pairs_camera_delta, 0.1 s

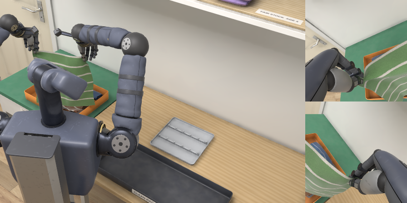R -313 -202 1556, -11 74 67, 12 -66 74, 0, tips 16 42 125, 22 50 126, 7 49 127, -12 47 121, -28 50 109. L -555 -242 1589, -3 74 67, -25 64 -72, 0, tips 16 -42 125, 23 -52 126, 7 -47 125, -13 -47 122, -28 -49 109. Camera 1183, 5 -78 -62

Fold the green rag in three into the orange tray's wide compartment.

R: position x=-2 y=-5 z=+7 rotation rx=+0.2 ry=+1.3 rz=+1.6 thumb thumb_x=+4 thumb_y=+33 thumb_z=-17 index index_x=-4 index_y=-19 index_z=-9 middle middle_x=-2 middle_y=-11 middle_z=-6 ring ring_x=+0 ring_y=+0 ring_z=+0 little little_x=+0 little_y=+0 little_z=+0 | L: position x=-1 y=-10 z=+15 rotation rx=+0.6 ry=+1.5 rz=+1.4 grip=+1 thumb thumb_x=+3 thumb_y=-33 thumb_z=-17 index index_x=-5 index_y=+22 index_z=-10 middle middle_x=-2 middle_y=+9 middle_z=-5 ring ring_x=+0 ring_y=+0 ring_z=+0 little little_x=+0 little_y=+0 little_z=+0
